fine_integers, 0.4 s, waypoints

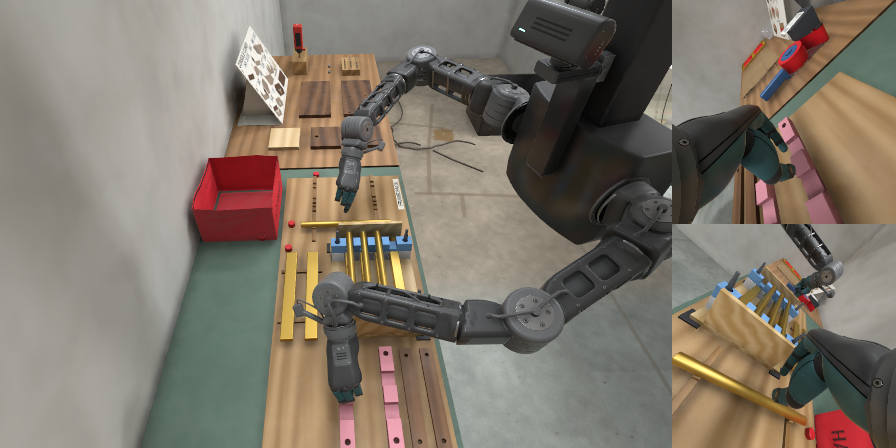R 505 -247 888, 20 3 -98, 38 92 11, 12, tips 15 28 124, 15 66 126, 6 44 74, -10 40 66. L 668 261 850, -16 5 -99, -26 -97 0, 11, tips 15 -28 124, 15 -65 125, 6 -43 74, -10 -40 66. Base. Camera 780 605 1698, -19 -68 -70, -96 29 -1
50467,-24702,88806,5814,28884,1021,1213,1501,2772,12432,1545,6587,12575,610,4382,7408,-974,3979,6571,66813,26069,85032,-30796,4040,2648,1114,1469,-2807,12430,1520,-6520,12544,649,-4322,7412,-985,-3980,6591,0,0,0

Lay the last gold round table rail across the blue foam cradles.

50438,-25073,81329,4074,29219,1205,1120,1514,2762,12427,1525,6579,12571,572,4352,7359,-973,3989,6543,66799,26073,85026,-30793,4040,2653,1147,1488,-2842,12444,1458,-6612,12564,641,-4320,7355,-987,-3979,6600,2,0,-6
